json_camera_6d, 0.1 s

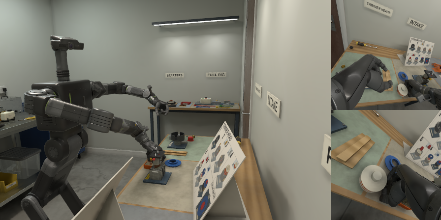R -51 296 1272, 4 97 23, 95 4 -31, 12, tips 17 27 106, 18 66 107, 6 44 74, -10 40 66, -22 39 60. L -22 27 1454, -5 73 -68, -100 1 8, 19, tips 15 -23 125, 15 -70 125, 7 -43 74, -9 -40 66, -21 -39 59. Base. Camera 1420, -3 -98 -20
{"right": {"position": [-0.051, 0.296, 1.272], "rotation": [0.311, -0.231, 0.922, 0.950, 0.039, -0.310], "gripper": 0.012, "thumb": [0.017, 0.027, 0.106], "index": [0.018, 0.066, 0.107], "middle": [0.006, 0.044, 0.074], "ring": [-0.010, 0.040, 0.066], "little": [-0.022, 0.039, 0.060]}, "left": {"position": [-0.022, 0.027, 1.454], "rotation": [-0.068, -0.683, -0.727, -0.997, 0.013, 0.082], "gripper": 0.019, "thumb": [0.015, -0.023, 0.125], "index": [0.015, -0.070, 0.125], "middle": [0.007, -0.043, 0.074], "ring": [-0.009, -0.040, 0.066], "little": [-0.021, -0.039, 0.059]}, "base": [0.000, 0.000, 0.000]}

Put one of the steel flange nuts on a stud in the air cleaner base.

{"right": {"position": [-0.051, 0.297, 1.272], "rotation": [0.311, -0.232, 0.922, 0.950, 0.040, -0.311], "gripper": 0.010, "thumb": [0.017, 0.030, 0.106], "index": [0.017, 0.064, 0.108], "middle": [0.006, 0.044, 0.074], "ring": [-0.009, 0.040, 0.066], "little": [-0.021, 0.039, 0.059]}, "left": {"position": [-0.021, 0.027, 1.453], "rotation": [-0.069, -0.684, -0.727, -0.997, 0.014, 0.082], "gripper": 0.019, "thumb": [0.014, -0.023, 0.124], "index": [0.015, -0.070, 0.125], "middle": [0.007, -0.043, 0.074], "ring": [-0.009, -0.040, 0.066], "little": [-0.021, -0.039, 0.059]}, "base": [0.000, 0.000, 0.000]}
